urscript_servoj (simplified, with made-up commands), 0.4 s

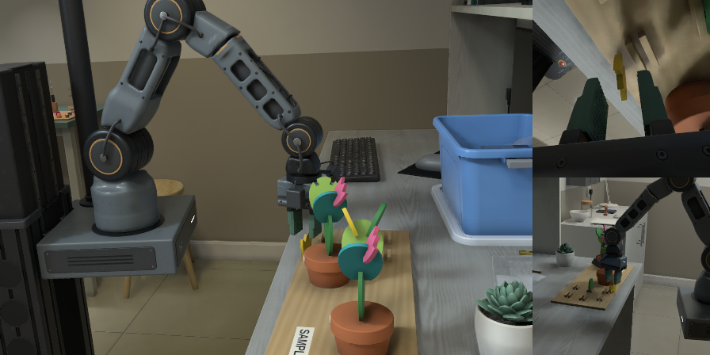R joints 14 24 117 0 39 105, 448 -99 70, 0 0 -100, 88 -48 0, 32. Torso joints 527. Base. Camera 424 -1204 498, -4 96 -28, 100 3 -5
servoj([0.2483, 0.4174, 2.0383, -0.0054, 0.6869, 1.8294])
rq_move(169)
set_torso([0.527])
set_base([0.000, 0.000, 0.0000])

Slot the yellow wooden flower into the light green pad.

servoj([0.2479, 0.4619, 2.0439, -0.0058, 0.6368, 1.8302])
rq_move(255)
